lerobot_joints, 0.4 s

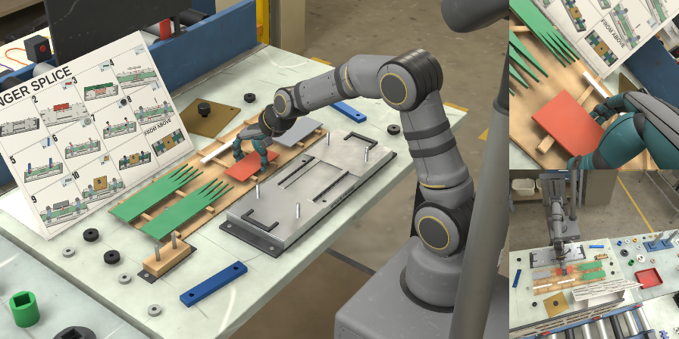R joints 7 19 0 106 14 18 -19, 554 -34 16, 0 0 -100, 100 0 0, 55, tips 13 5 104, 20 73 106, 6 73 105. Torso joints 427. Base. Camera -328 978 953, 53 -62 -58, -77 -64 -2
{"j1.pos": 6.6, "j2.pos": 19.3, "j3.pos": -0.4, "j4.pos": 106.4, "j5.pos": 13.9, "j6.pos": 17.9, "j7.pos": -18.7, "grip.pos": 68, "thumb_x.pos": 12.8, "thumb_y.pos": 5.0, "thumb_z.pos": 104.5, "index_x.pos": 19.9, "index_y.pos": 72.6, "index_z.pos": 105.6, "middle_x.pos": 5.7, "middle_y.pos": 72.6, "middle_z.pos": 105.3, "t1.pos": 427.5, "forward.pos": 0.0, "left.pos": 0.0, "turn_left.pos": 0.0}

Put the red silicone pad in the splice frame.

{"j1.pos": 5.4, "j2.pos": 14.3, "j3.pos": -1.9, "j4.pos": 108.9, "j5.pos": 11.8, "j6.pos": 20.4, "j7.pos": -17.1, "grip.pos": 48, "thumb_x.pos": 13.7, "thumb_y.pos": 13.4, "thumb_z.pos": 104.5, "index_x.pos": 19.9, "index_y.pos": 70.4, "index_z.pos": 105.6, "middle_x.pos": 5.8, "middle_y.pos": 67.6, "middle_z.pos": 104.5, "t1.pos": 427.5, "forward.pos": 0.0, "left.pos": -0.1, "turn_left.pos": 0.0}
